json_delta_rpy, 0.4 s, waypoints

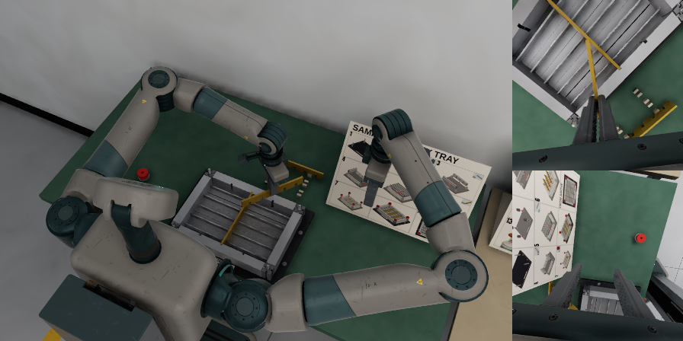R 504 -380 327, 0 0 -100, -100 0 0, 60. L 518 -82 124, 1 0 -100, 64 77 0, 5. Base. Camera -267 -461 1455, 51 28 -81, 44 -90 -3

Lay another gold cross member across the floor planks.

{"right": {"position": {"x": 0.0, "y": 0.2, "z": 0.2}}, "left": {"position": {"x": -89.5, "y": -0.9, "z": -6.5}, "rotation": {"roll": 0.3, "pitch": 0.8, "yaw": 33.0}, "grip": 0.00}, "base": {"forward": 0.1, "left": 0.0, "turn_left": 0.0}}
